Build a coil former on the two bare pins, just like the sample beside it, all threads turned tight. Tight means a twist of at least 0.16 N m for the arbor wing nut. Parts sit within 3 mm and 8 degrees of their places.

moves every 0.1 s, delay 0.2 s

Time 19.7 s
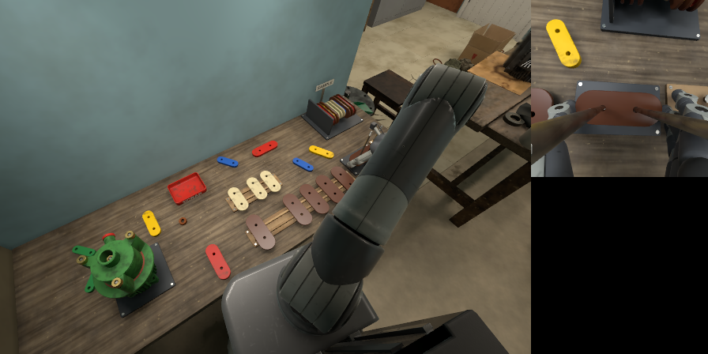C555 R607702420479589541584495554142t500416676i530595677m500581679r470595677e577569340 E477555

R499484500t500495500i500509496m500506500r500509496
R499489500i500517491m500506500r500517491
Rt500497501i500517490m500504500r500517490
Ri500514491r500514491
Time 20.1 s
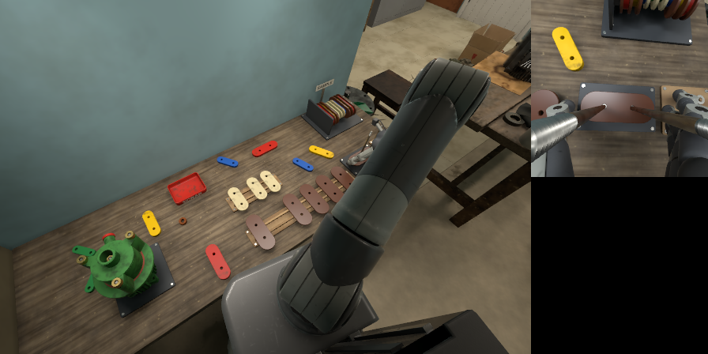C555 R607697420479589541584495554152t500410676i530599675m500587679r470599675e575566339 E477555

Rt500499500i500511492r500511492
R500498500t500504500i500513490m500497500r500513490
R500485500499500501500m500496500
R500472500498500501500t500504499
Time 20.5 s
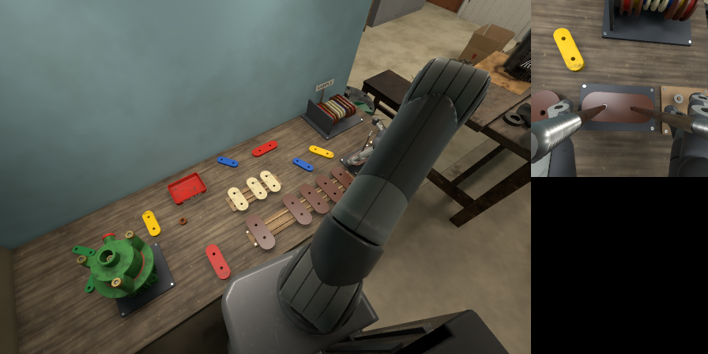C555 R607697420479589541584495554152t500408676i530616665m500590678r470616665e575566339 E477555

R500464501492500499500t500503499m500497499
R499463502486500496500t500504499m500497499
R498467504483500492500t500502500m500499500
R498471504483499489500t500507502i500501499m500490503r500501499
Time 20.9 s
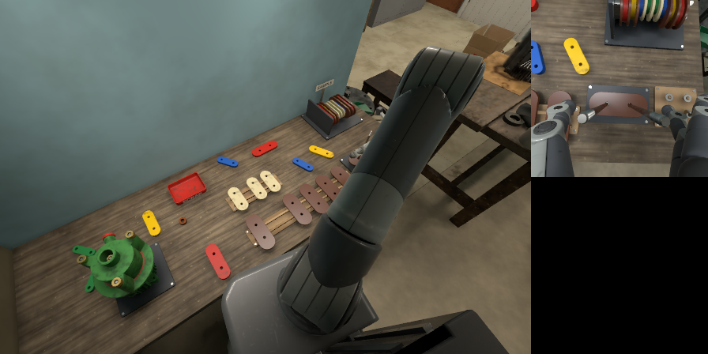C555 R607684421480592533584499554147t500413676i530623659m500584678r470623659e570561339 E477555

R498471503482499488500t500501500i500502498m500498500r500502498
R497469503483499489500t500507502i500500499m500488502r500500499
R492462504488495492500t500513503i500497502m500479503r500497502
R485458503494488495500t500498499i500504496m500504498r500504496
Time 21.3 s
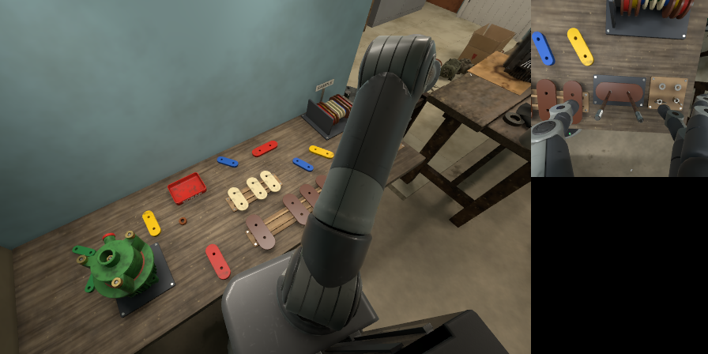C555 R607670421494599509584500554137t500418677i530622659m500578680r470622659e554559346 E477555

R473477504498477498500i500503497r500503497
R460504506499467499500i500508493m500515497r500508493
R456518508499463499500
R455517507499463500500
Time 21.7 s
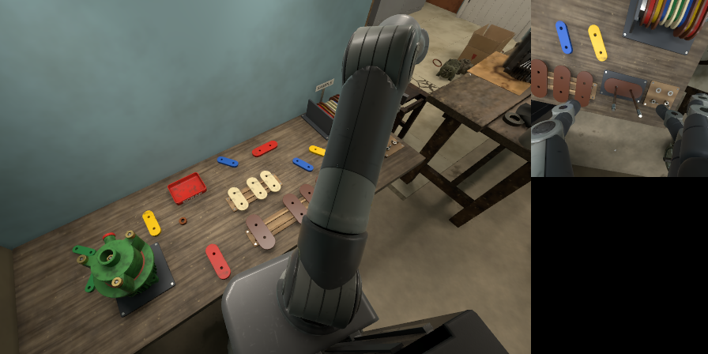C555 R600657423500600501572499569131t500420677i530619662m500575680r470619662e546555347 E477555

R455516506500463500500
R456516507500463500500i500505496r500505496
R456516507500464501500
R456516506500464501500i500503497r500503497
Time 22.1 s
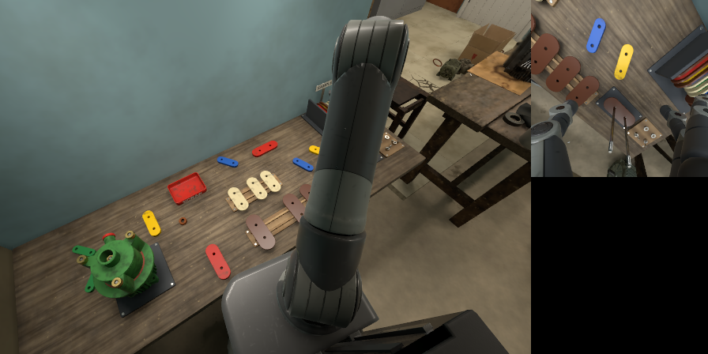C555 R580665426501600500522499598142t500417676i530622660m500582678r470622660e541553346 E477555

R456516506500463500500
R456516507500463500500
R456517506500464500500
R456516506500464501500
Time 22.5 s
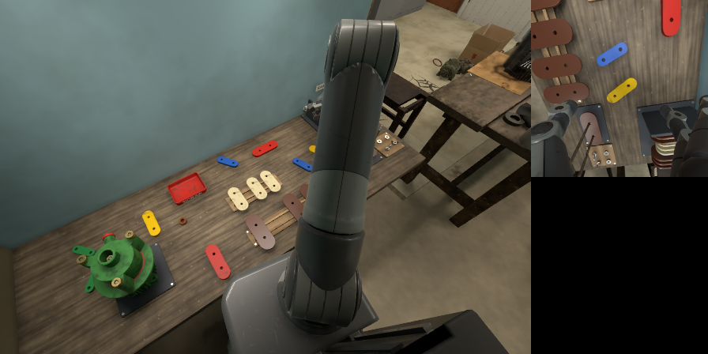C555 R558673430500600500458500591142t500416675i530625656m500582678r470625656e537553347 E477555

R456516506500464501500
R457516507501464500500
R456516507501463500500
R456516506500463501500
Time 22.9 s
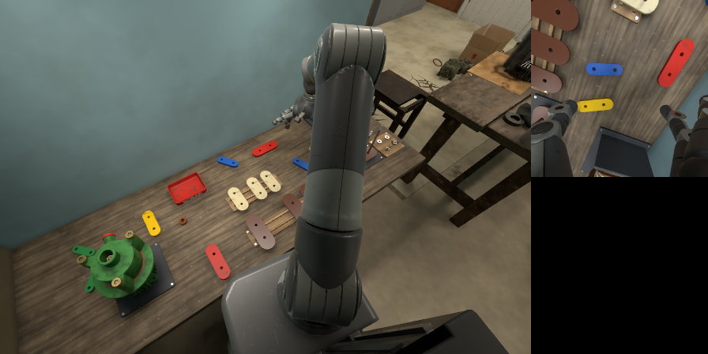C555 R538681433500600500416500554142t500416676i530625656m500582678r470625656e534556350 E477555

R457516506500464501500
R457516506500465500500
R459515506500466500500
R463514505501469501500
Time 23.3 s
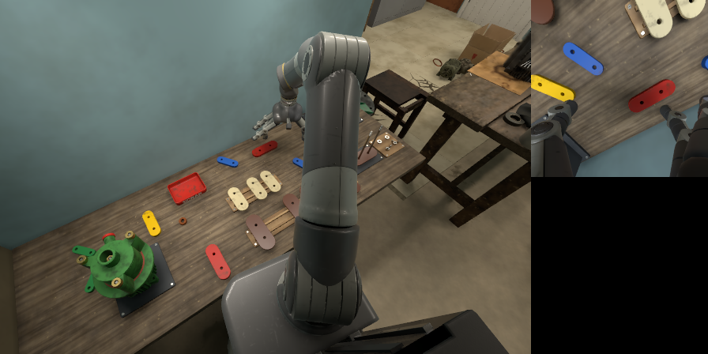C555 R521687435499600500400499506142t500416676i530625656m500582678r470625656e531562355 E477555

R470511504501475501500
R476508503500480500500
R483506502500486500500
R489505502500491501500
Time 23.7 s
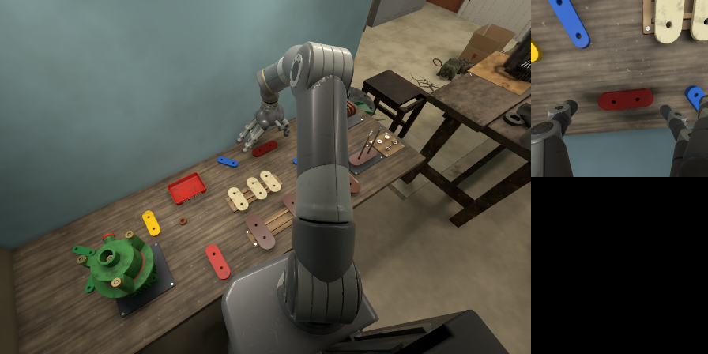C555 R503694438499600500410499456142t500416676i530625656m500582678r470625656e526569359 E477555

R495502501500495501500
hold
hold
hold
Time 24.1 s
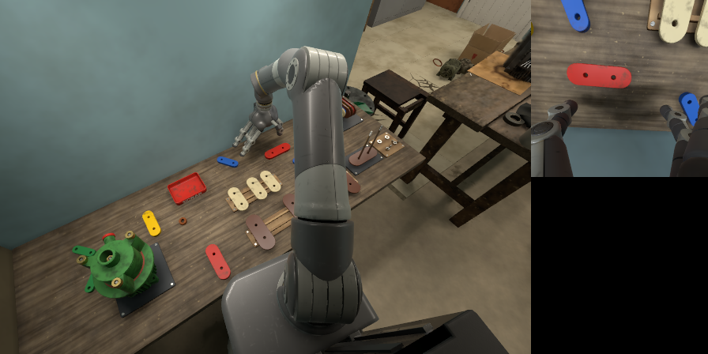C555 R499695439499600499417499445142t500416676i530625656m500582678r470625656e524572361 E477555

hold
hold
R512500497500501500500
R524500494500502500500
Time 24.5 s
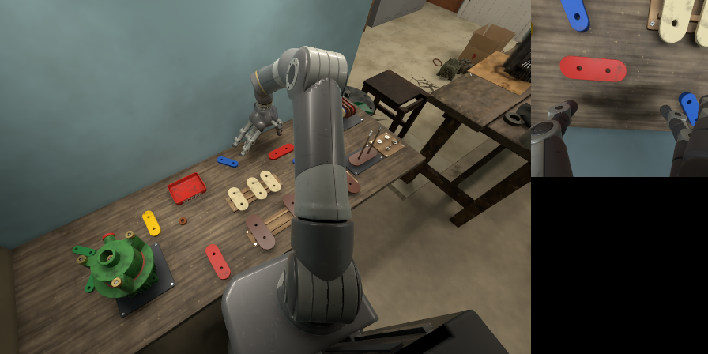C555 R499695439499600499417498445142t500416676i530625656m500582678r470625656e525572361 E477555

R529499492500502500500
R527499493500502500500
R520500495
R514500496
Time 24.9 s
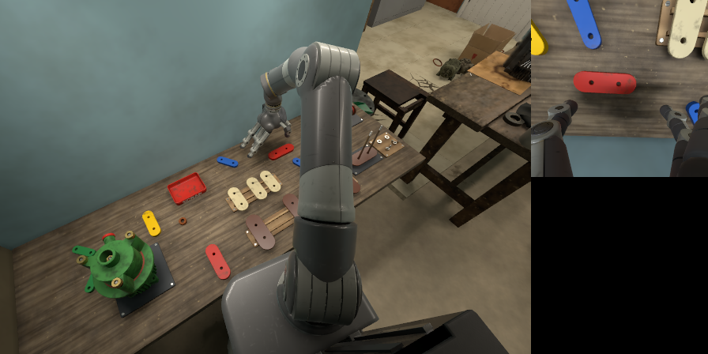C555 R509695436499600499415499447142t500416676i530625656m500582678r470625656e529569359 E477555

R508499498
hold
hold
hold
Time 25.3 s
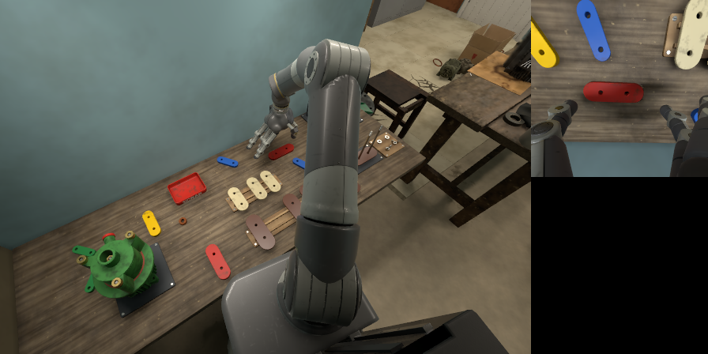C555 R514695434499600499415499448142t500416676i530625656m500582678r470625656e533567358 E477555

hold
R505508499
R510516497
R510520497
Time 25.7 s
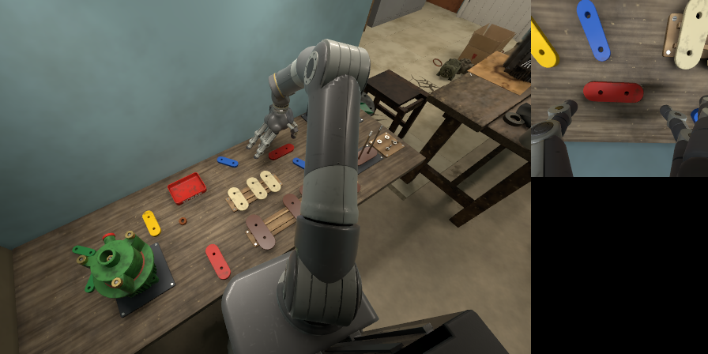C555 R514696435499600499415499448142t500416676i530625656m500582678r470625656e533567358 E477555

R506520498
R503518499
R501513500
R500507500
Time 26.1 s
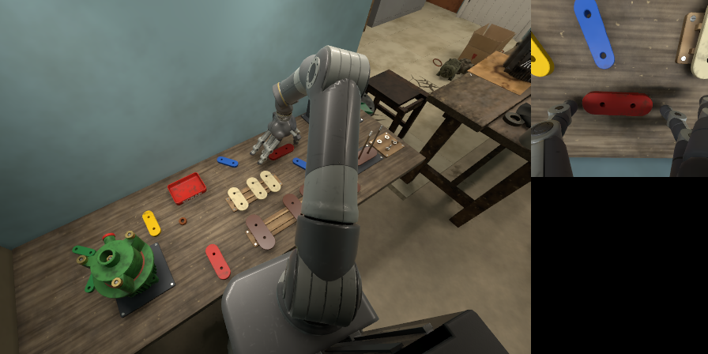C555 R518703433499600499415498448142t500416676i530625656m500582678r470625656e535571360 E477555

hold
Rt500501501
hold
Rt500506501m500497500
Rm500496500
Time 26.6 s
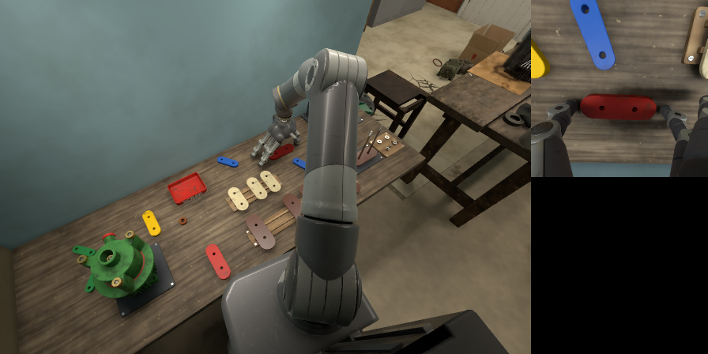C555 R518707434500600500415499448143t500415676i530625656m500582678r470625656e534573361 E477555

hold
Rm500495500
Rm500495500
Rt500505500m500494500
Rt500500501m500494500
Rm500494501
Rm500493501
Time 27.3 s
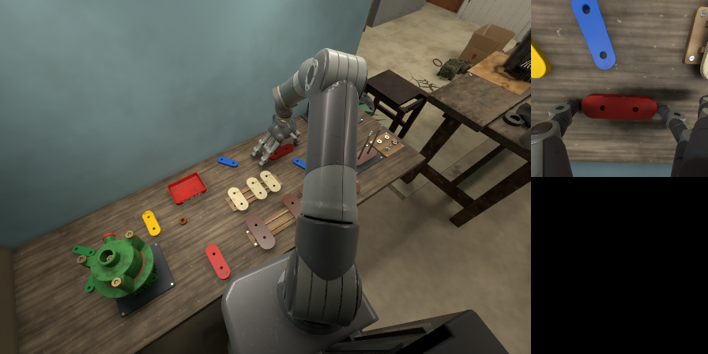C555 R518706434500600500415500448135t500418675i530625656m500577677r470625656e534573361 E477555

Rm500493500
hold
Rm500494501
R501502500500499500500m500493501
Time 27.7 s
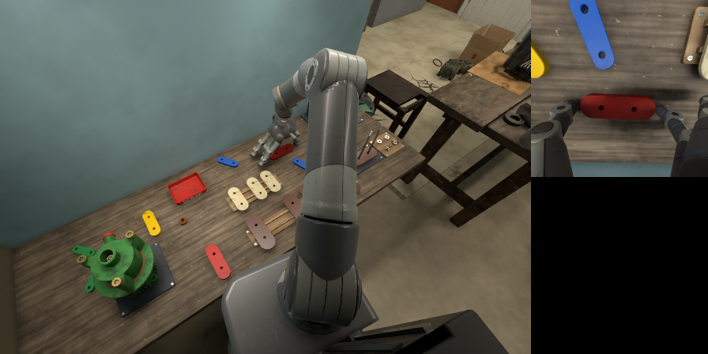C555 R518706434499600500415499448131t500417676i530625656m500572677r470625656e534573361 E477555

Rt500501500m500493501
hold
hold
Rm500493501
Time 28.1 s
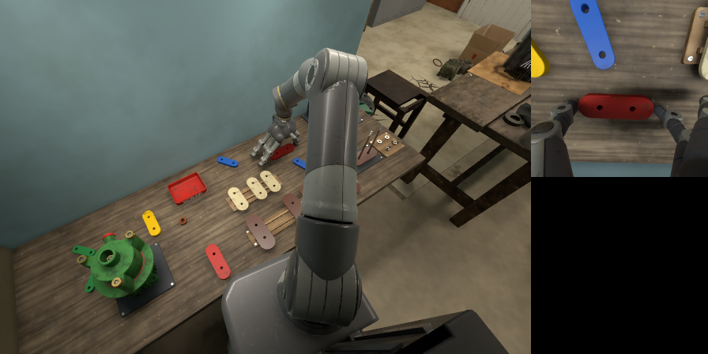C555 R518706434499600500415499447129t500417676i530625656m500570677r470625656e535573361 E477555

Rt500506500i500498501r500498501
Rt500510501i500493506m500488501r500493506
Rt500513502i500493506m500483501r500493506
R500501500t500511502i500492506r500492506
R500492500t500511502i500492506m500482501r500492506
R502480499500502500500i500492506r500492506
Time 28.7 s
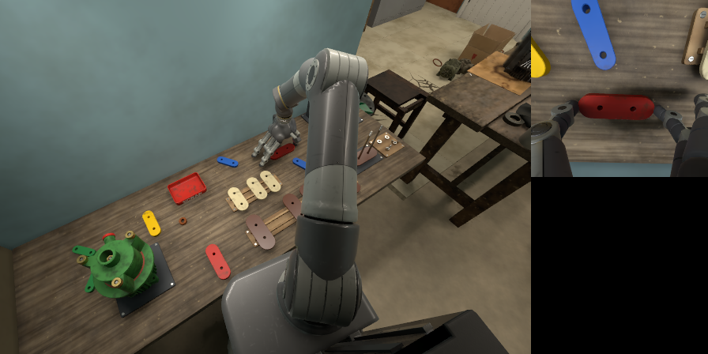C555 R518706434499600500415499447125t500420676i530619661m500568677r470619661e535573361 E477555

R510466498500511500500i500492505r500492505
R520457496500520500500i500492505r500492505
R529454494500527500500i500492505r500492505
R535453493500533500500i500492505r500492505
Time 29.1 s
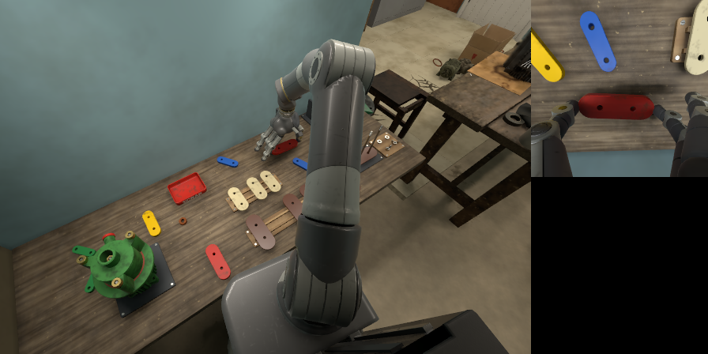C555 R521696433499600500410500457124t500420676i530610668m500568677r470610668e535567357 E477555

R537453493499536500500i500492505r500492505
R537454493499536500500i500491504r500491504
R537454493499535500500
R537455493499535500500
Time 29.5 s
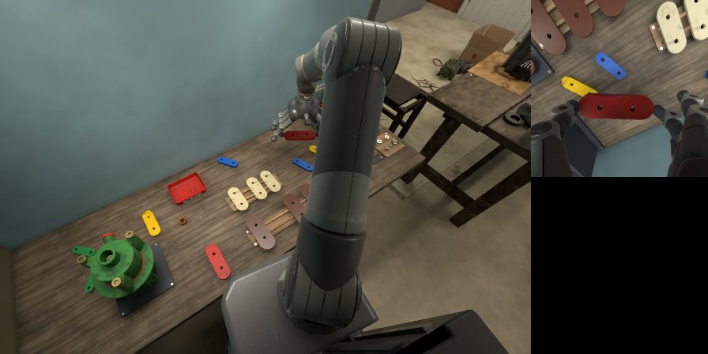C555 R537675430499600501400499507124t500420676i530601674m500568677r470601674e537554347 E477555

R537460493500536500500
R537468493500536500500
R537479493499535500500
R537489493499535500500
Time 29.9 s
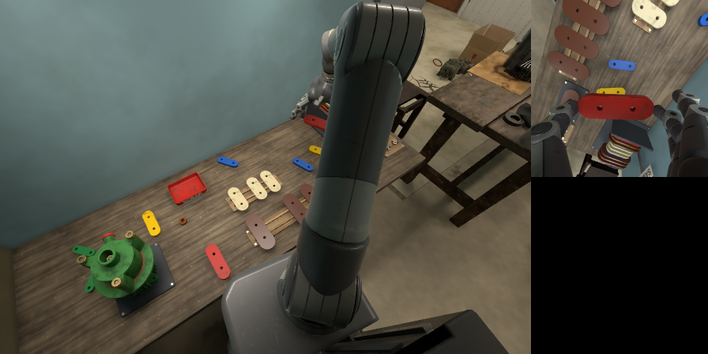C555 R553656426499600502420498559124t500420675i530595676m500568677r470595676e538545338 E477555

R537496493499535500500
R537499493500535500500
R537500493500535500500
R537500492500535499500
